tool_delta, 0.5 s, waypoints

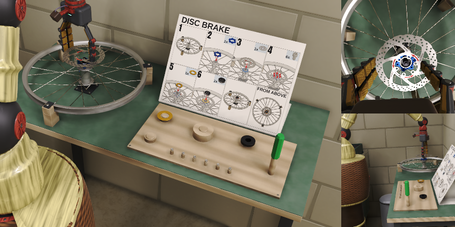R -269 839 1343, 0 100 1, 80 1 -60, 102. Base. Camera 969, 3 63 78, 100 -4 0

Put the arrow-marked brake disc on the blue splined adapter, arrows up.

R501501504500500501490 B500500500
